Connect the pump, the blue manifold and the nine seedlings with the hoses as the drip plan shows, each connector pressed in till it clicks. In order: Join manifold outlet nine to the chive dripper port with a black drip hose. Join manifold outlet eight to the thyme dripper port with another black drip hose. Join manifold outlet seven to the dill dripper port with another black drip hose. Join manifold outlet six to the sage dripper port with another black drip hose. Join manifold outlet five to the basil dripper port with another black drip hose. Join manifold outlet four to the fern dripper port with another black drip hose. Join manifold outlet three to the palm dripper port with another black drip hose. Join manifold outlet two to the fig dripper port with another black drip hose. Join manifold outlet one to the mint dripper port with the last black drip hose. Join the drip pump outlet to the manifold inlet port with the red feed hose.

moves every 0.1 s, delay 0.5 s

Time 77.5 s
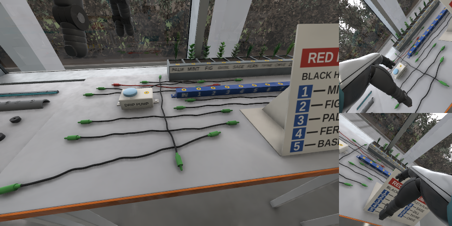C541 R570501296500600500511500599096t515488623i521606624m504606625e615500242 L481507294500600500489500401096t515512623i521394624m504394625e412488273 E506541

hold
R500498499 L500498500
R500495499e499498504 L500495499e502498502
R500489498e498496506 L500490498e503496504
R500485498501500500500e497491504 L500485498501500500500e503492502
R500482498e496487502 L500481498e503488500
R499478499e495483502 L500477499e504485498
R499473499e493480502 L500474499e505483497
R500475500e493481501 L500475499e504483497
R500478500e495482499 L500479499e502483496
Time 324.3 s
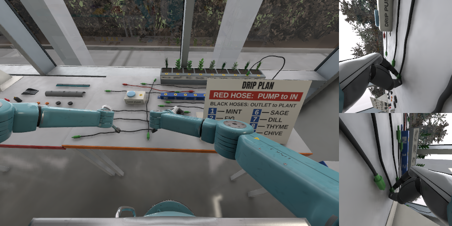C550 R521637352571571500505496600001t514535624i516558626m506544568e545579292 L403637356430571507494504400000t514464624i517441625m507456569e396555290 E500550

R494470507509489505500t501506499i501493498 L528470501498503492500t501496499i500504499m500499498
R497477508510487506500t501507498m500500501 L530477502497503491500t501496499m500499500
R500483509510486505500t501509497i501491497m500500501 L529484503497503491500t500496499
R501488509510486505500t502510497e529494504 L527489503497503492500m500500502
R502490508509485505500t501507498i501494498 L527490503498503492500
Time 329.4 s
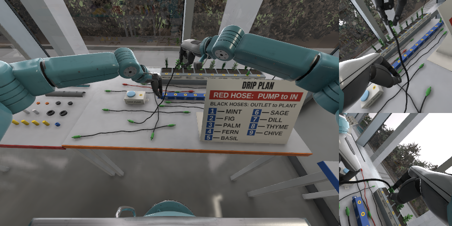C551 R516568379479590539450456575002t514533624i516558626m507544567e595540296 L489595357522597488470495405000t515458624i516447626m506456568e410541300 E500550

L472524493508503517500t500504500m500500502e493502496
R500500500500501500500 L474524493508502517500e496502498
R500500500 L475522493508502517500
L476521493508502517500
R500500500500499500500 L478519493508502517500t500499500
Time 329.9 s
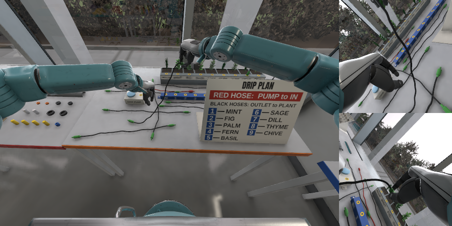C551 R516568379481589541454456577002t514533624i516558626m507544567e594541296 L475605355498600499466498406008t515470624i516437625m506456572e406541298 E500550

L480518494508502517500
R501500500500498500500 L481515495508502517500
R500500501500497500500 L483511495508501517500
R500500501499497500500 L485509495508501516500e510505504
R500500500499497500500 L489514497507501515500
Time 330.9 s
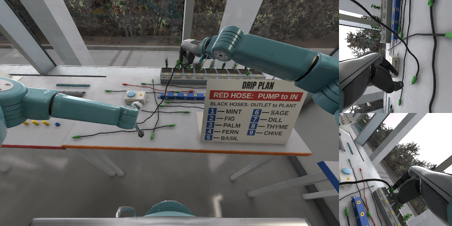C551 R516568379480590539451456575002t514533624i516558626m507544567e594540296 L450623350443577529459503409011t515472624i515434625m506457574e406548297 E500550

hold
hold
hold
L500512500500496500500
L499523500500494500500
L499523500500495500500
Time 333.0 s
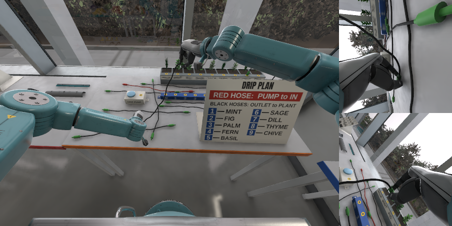C551 R516568379479590539450456575002t514533624i516558626m507544567e595540296 L448637350435571528463503407006t513467625i515436626m506457574e414559299 E500550

Lt503483494i503519493m500500497
Lt503483494m500500497
Lm500500497
Lm500500497
hold
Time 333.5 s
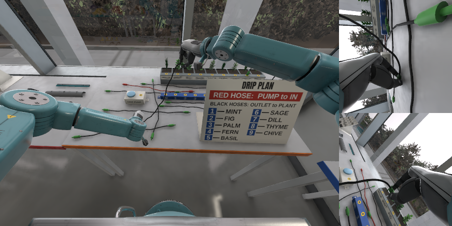C551 R516568379479590539450456575002t514533624i516558626m507544567e595540296 L448637350435571528463504407001t514465625i515441627m506456574e414559299 E500550

Lm500500497
hold
hold
R497492500499500501500 L503494500499500499500t502485495i503517494m500500497
R494479499498501502500 L508480503498500497500t502486495i503516494
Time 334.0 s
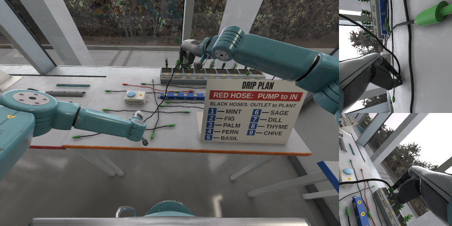C551 R516568379479590539450456575002t514533624i516558626m507544567e595540296 L448637350435571528463504407000t514464624i516441626m506456568e414559299 E500550

R495474500495503504500t503507498i501494498 L514468505497500493500t502489496i502513495m500500497
R501479503491505506500 L520465505496500488500t501493498i501509497m500499498e492477502
R507489507488505508500 L522472505494500485500t502494498i501506498m500499500e493480501
R511501510487505509500 L521481505493500483500m500500502
R513507512488506510500t501506498 L522485504493500483500t502492498
R514509511489507510500 L523485505493500483500t501492498m500501502
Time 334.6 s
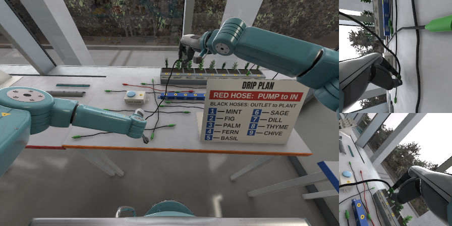C551 R514563378478590537452457576002t514534624i516558626m507544567e594538296 L451632350437573527464503407001t514465624i516442626m506456564e413557299 E500550

R514509510489507509500 L525483506493500483500
R513509510490507508500 L526481507494500483500
R512509509490507508500 L528479508494500483500e502492502
R511508508491508508500 L529478509493500483500e505492503
R511506507492508509500 L531477510493500482500e506494503
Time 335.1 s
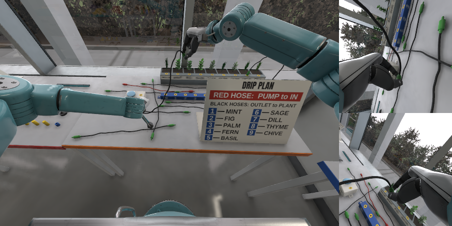C551 R518560382466592521466468588002t515534624i516558626m507544567e592536298 L463620352461590518464503407002t515466624i516441626m506456565e409548299 E500550

R510506506492508508500t500506499 L532476510494500482500
R510506506492507508500 L533476510494499483500t501493498m500500501
R510506506493507508500 L534476510494499483500
R510506506493508508500 L535476509494500483500
R510505506494508508500 L536477507494500483500
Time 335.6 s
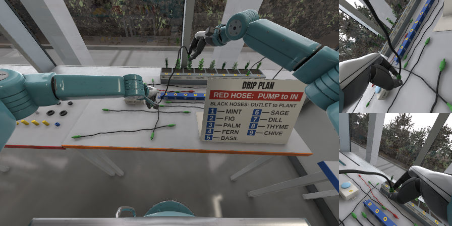C551 R525565386454588510483480597002t515533624i516558626m507544567e591539298 L479609356491599506465502406002t514465624i516441626m506456566e410545299 E500550

R509504506495507508500 L536479505494499483500
R509504506496507508500e502501499 L536481503494499484500e517502504
R506502504497505506500 L526486502496499488500
L512493501
R500501500499501500500
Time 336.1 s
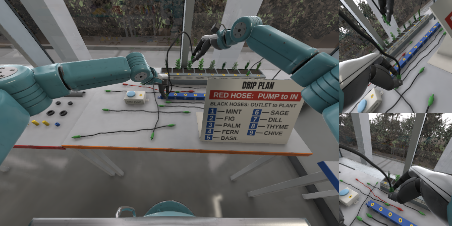C551 R529567389442581505499493600002t515533624i516558626m507544567e591542298 L499596360522597494467502406002t514465624i516441626m506456566e416544302 E500550

hold
hold
hold
hold
hold
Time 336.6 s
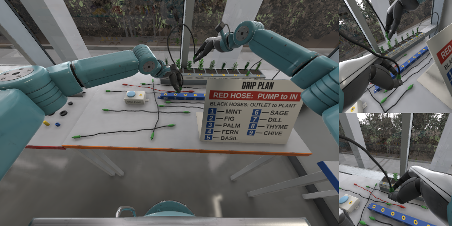C551 R532569391434575506508498600002t515533624i516558626m507544567e591543298 L512589361541590487468501405002t514465624i516441626m506456566e423546304 E500550

L500501499
hold
Rt499507498
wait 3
B502497499
B507491497
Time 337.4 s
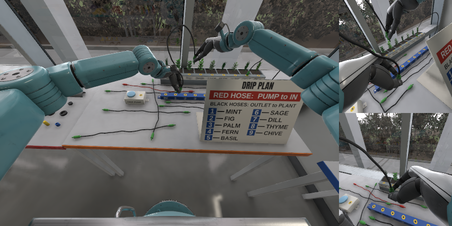C551 R532569391435575506508499600002t515533624i516558626m507544567e591543298 L512590361541590487468501405002t514465624i516441626m506456566e423546304 E500550

L501500501 B515482495
B522473492
B528466489
B533460488
R501500500 B536455487
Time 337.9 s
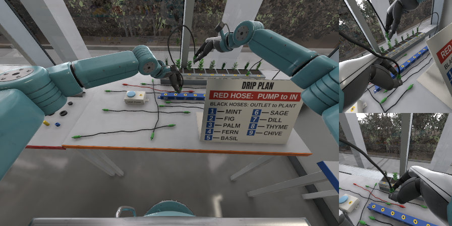C550 R532569391435575506508499600002t513534624i516558626m507544567e591543298 L512590361541590488468501405002t514465624i516441626m506456566e424546304 E500550

B538452485
Rt502506498 B539450484
B540451485
B538453486
B535457487
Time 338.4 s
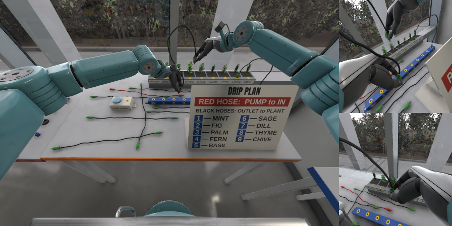C550 R532569391435575506508499600002t513534624i516558626m507544567e591543298 L512590361541590488468501405002t514465624i516441626m506456566e424546304 E500550

B531462488
B525468490
B519476493
B513485495
B506493498
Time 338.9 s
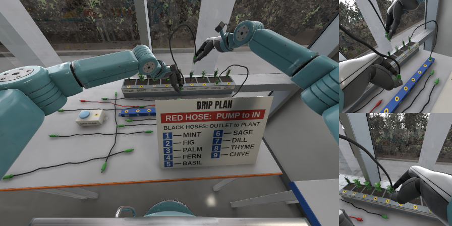C551 R532569391435575506508499600002t514534624i516558626m507544567e591543297 L512590361541591487468501405002t514465624i516441626m506456566e423546303 E500550

hold
hold
hold
hold
hold
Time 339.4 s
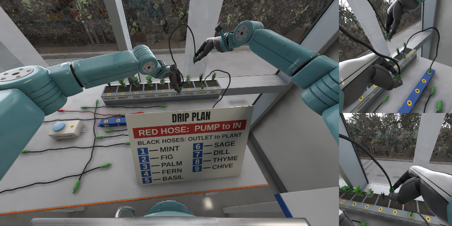C551 R532569391434575506508499600002t514534624i516558626m507544567e591543297 L512590361540591487468501405002t514465624i516441626m506456566e423546303 E500550

R500501500 L500501500
R500506500e499514501 L500506500e500517500
R500515501e498529503 L500514500e501535501
R500524501499500500500e499538504 L500522501499500500500e501544501
R499527501e499541504 L500527501e502546502
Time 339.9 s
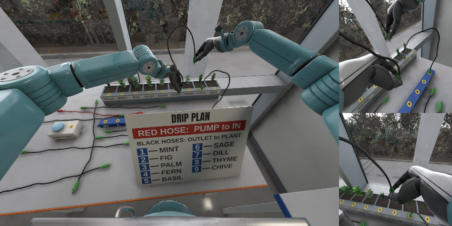C551 R532569391435575506508499600002t514534624i516558626m507544567e591543298 L512590361541590487468501405002t514465624i516441626m506456566e423546303 E500550

R500526501e500539504 L500526500e501543502
R500522500e501534504 L500522500e501538503
R500519500e502531504 L500519501e501533503
R500521500e501531504 L500521500e501534503
R500521500e501531504 L500521500e501533503
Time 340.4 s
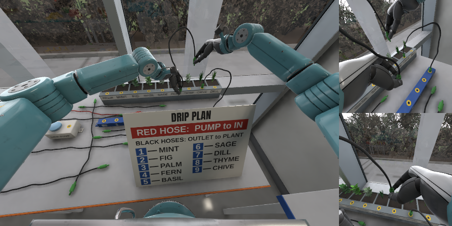C551 R532571390435575506508499600002t514534624i516558626m507544567e591549297 L512591359541590487468501405002t514465624i516441626m506456566e424554302 E500550

R500520500e501531504 L500520500e502533503
R500518500e500531504 L500519500e502533503
R499518499e499532505 L500518500e503534503
R499514499e499531505 L501514499e504534504
R500507499e498525505 L501507499e505528503
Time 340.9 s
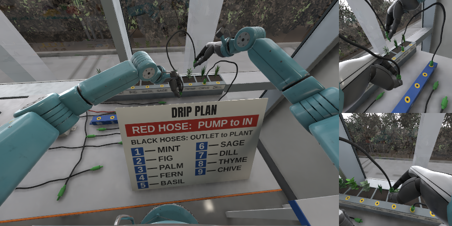C551 R532572385435575506508499600002t514534624i516558626m507544567e591556294 L512592355541590487468501405002t514465624i516441626m506456566e424563299 E500550

R501501499e497513502 L500501499501500500500e505516500
R500498499
hold
R499502500500500500500
R500502501
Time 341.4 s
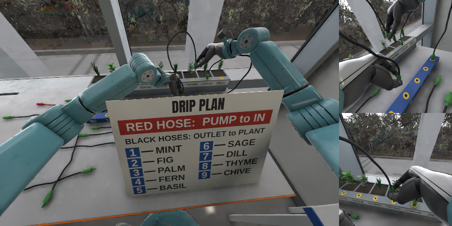C551 R532570380435575506508499600002t514534624i516558626m507544567e591561291 L512591350541590487468501405002t514465624i516441626m506456566e425569295 E500550

hold
R501500500500501501500 L504499499500500499500
R501501499500503503500 L512496496499499496500
R502503499500505505500 L521494494498498492500
R504504500500507506500 L527493495497498489500
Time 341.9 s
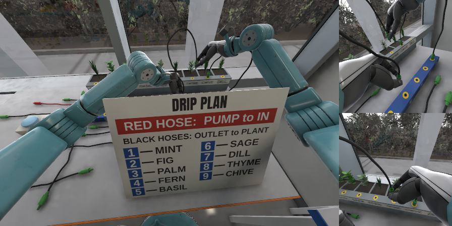C551 R532568379435575506508499600002t514534624i516558626m507544567e590563291 L512589348541591488468502405002t514465624i516441626m506456566e426571294 E500550

R505505502499508507500 L529494498497498488500
R505503503499507506500 L529494500496498487500
R504502504499505505500 L524495500496498489500
L513496500498499494500
R500501501
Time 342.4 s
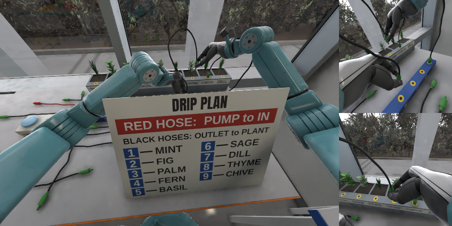C551 R532568379432573509512499599002t514534624i516558626m507544567e591565290 L517587347546588487469502405002t514465624i516441626m506456566e429573294 E500550

hold
hold
hold
hold
R499500499
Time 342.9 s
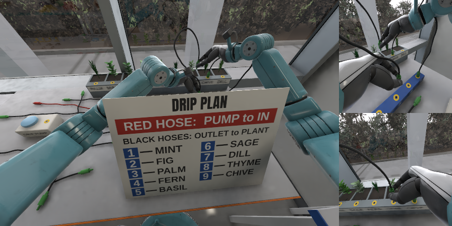C551 R534569380427566515522502597002t514534624i516558626m507544567e592568288 L530584346562577483473501404002t514465624i516441626m506456566e437576293 E500550

hold
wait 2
Re503497500
Re510489500
Re515482500
R500500500e516478499
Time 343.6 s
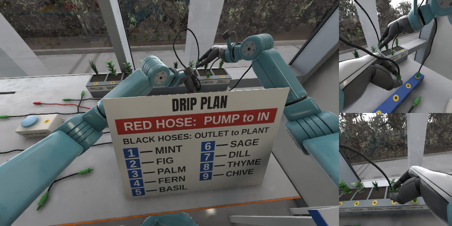C551 R534570380427566515522502598002t514534624i516558626m507544567e592568288 L530584346562577484473502404002t514465624i516441626m506456566e437576293 E500550

Re514477499
Re512477500
Re511477500
Re509477500
Re507477500
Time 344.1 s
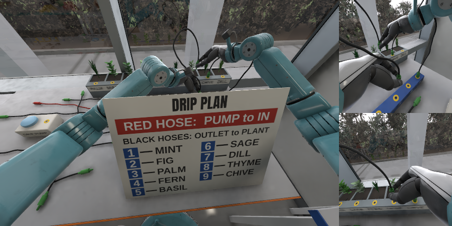C551 R534570380427566515522502597002t514534624i516558626m507544567e596564288 L530584346562577484473502404002t514465624i516441626m506456566e437576293 E500550

Re506477499
Re504476500
Re502482500
hold
hold
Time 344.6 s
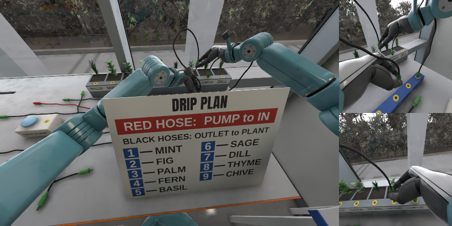C551 R534570380427566515522502598002t514534624i516558626m507544567e602552288 L530584346562577484473502404002t514465624i516441626m506456566e437576293 E500550

hold
Rt500506499 B500502499
B502507493
R500500500 B504514485
B505515484
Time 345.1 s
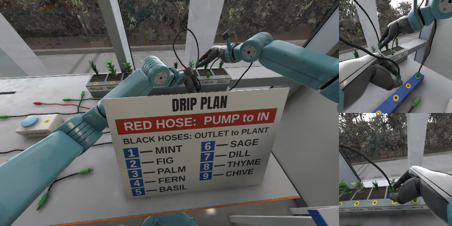C551 R534570380427566515522502598002t514534624i516558626m507544567e604542288 L530584346562577484473502404002t514465624i516441626m506456566e437576293 E500550

hold
hold
hold
hold
hold
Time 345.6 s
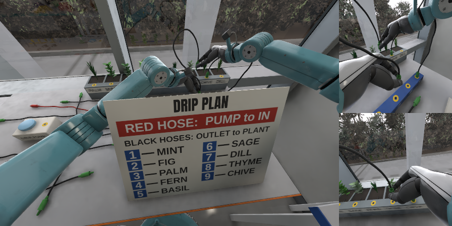C551 R534570380427566515522502598002t514533624i516558626m507544567e604542288 L530584346562577484473502404002t514465624i516441626m506456566e437576292 E500550

hold
hold
R500504504499501501500 L512500499498499496500
R499509508498501503500 L522502497497498493500
R497519507 L521513497497499494500
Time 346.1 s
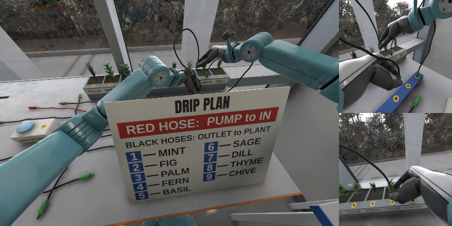C551 R534570380427566515522502598002t514533624i516558626m507544567e604542288 L530584346562577484473502404002t514465624i516441626m506456566e437576293 E500550

R495524504499501501500 L513522498
R496518501 L506517498500499498500
L502506499500499499500
hold
hold
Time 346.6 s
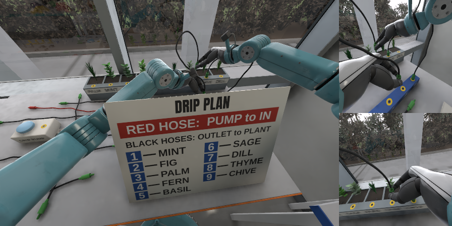C551 R534572382425565514523505597002t514533624i516558626m507544567e602544288 L536585345567572482474500403002t514465624i516441626m506456566e440577292 E500550

hold
hold
hold
R501500501
hold
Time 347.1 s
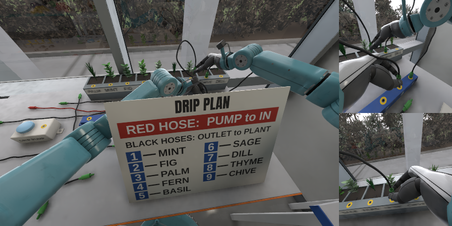C551 R533578383425565515524505597002t514533624i516558626m507544567e601547289 L538590345568571482475500403002t514465624i516441626m506456566e442581290 E500550

hold
hold
hold
hold
hold
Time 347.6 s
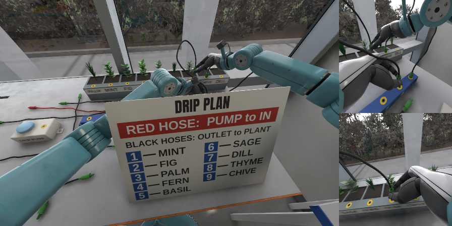C551 R533578383425565515524505597002t514533624i516558626m507544567e601547289 L538590345568571482475500403002t514465624i516441626m506456566e442581290 E500550

R495504500501500498500 L504506499501500503500
R491508501501500495500t501510497i501490497 L507511498502500506500t501489497i501510497
R492509501501500496500t502514496i502487496m500501498 L507511499502500505500t502486496i502513496m500499499
R497508500501500498500 L504509500501500503500t502485496m500499498
R499508499m500500497 L502508499m500499497
R500508500m500500498 L500507499i502514495
R500507500 L499506500
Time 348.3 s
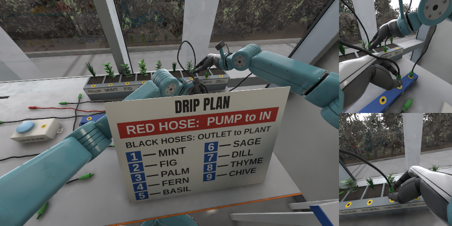C551 R531580383426566515524504597002t514533624i516558626m507544567e600547289 L539592345566573483475500403002t514465624i516441626m506456566e443581290 E500550

R500506500 L499505501
R500505500 L500506500
R500506500t502515495i503484494m500500499 L500506500t502484494i503516494m500500499
R500506500t502518494i504481493 Lt502481493i503519493
Rt502520492i504479491 Lt501478491i503521492
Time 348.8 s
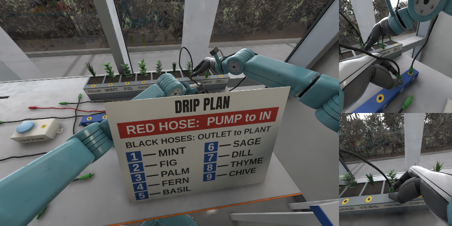C551 R530584383429568516524502597002t514535624i516558626m507544564e599548290 L541596344563576484475501403001t514464625i516441626m507455564e445581290 E500550

Rt502523491i503477490 Lt502476490i504523490
Rt502525489i499475488 Lt502474489i505526489
Rt503526489i499475488 Li505528488
hold
hold
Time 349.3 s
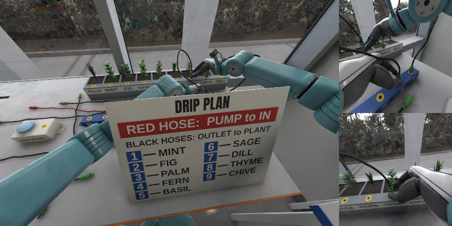C550 R530585383428568516524502597001t515535624i519557626m507545563e599549291 L541597345564575484475501403001t515464625i516441626m507455563e445582290 E500550

R501508500 L500508500
R501512500 L500511500
R501512499 L500510501
R501509500
R501505500 L500504501
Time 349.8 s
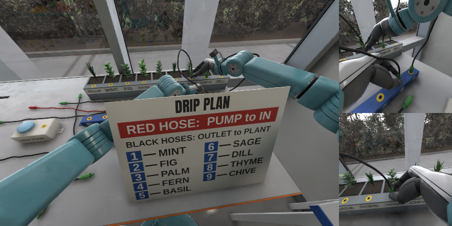C550 R530585383428568516524502597001t513535624i516557626m507545563e599549290 L541597345564575484475501403000t515464624i517442626m507455563e445582289 E500550

R500501501498500499500t504520493i504480492 L501501501t501480492i502521491
R500501501t501507498i501493498e499495501 L501501501t500493498i500507498
Rt500499500i499500500 L500501500t501500500i501500500
Rt499499500i495501500 L500501500t501501500i501499500
Rt500498500i499501500 Lt500502500i501498500
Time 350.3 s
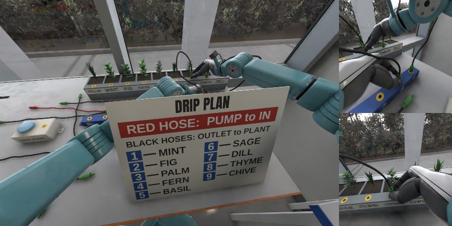C550 R530586383428568516524501597001t514535624i516557626m507545563e599550291 L541598345564575484475502403000t515464624i517442626m507455563e445582289 E500550

Rt500498499i499502499 Lt500502500i500498500
Rt500495500i498507499m500500502 Lt500505499i500494499m500500502
R500500500t501495500m500497504 Lt500505499i499495499
Rt501497501i499504500m500499507 Lt500504500i499497499m500501507
Rt501500500m500500504 Lt500501501i499500500m500500506
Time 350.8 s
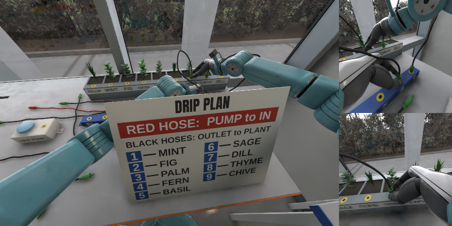C551 R530586383429569515524503597004t514533624i516559627m507545563e598549291 L540598345563576484475501403004t515466625i517440627m507455563e445582289 E500550

Rm500500503 Lm500501504
Rm500500502 Lt500499500m500500502
Lm500500502
Rm499500502
Rt500501500m499500502 Lm500500502
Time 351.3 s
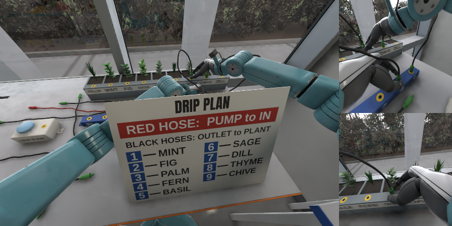C551 R530586383429569515524503597011t514528624i515565626m507543568e598549291 L541598345563576484475501403011t515472624i516434626m507456567e445582289 E500550

Rm500500502 Lm500500502
Rm500500502
Rm500500502 Lm500500502
R500496500m500501502 L500496500
R499488501 L499488501
R499485501t500504500i501493499 L499486501t500495500i500506500
hold
Rt500504500i501494500 Lt500495500i500507500
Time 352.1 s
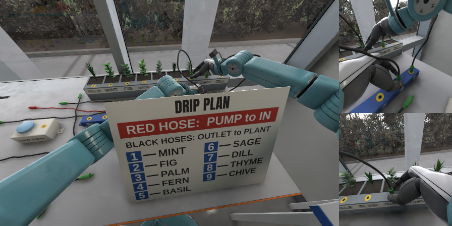C551 R530586383429569515524503597009t515530624i515565626m506542572e598549291 L541598345563576484475501403010t515471624i516435626m507456573e445582289 E500550

R500500500t500504500i500496500 Lt500495500i500505500
L500500500t501490497i502512496m500500499
Rt500503500 Lt502478491i504523490m500500497
Rt501507498i502492497m500500499 Lt500499500i500499500m500500501
Rt502517493i503481492m500500497 Li499500500
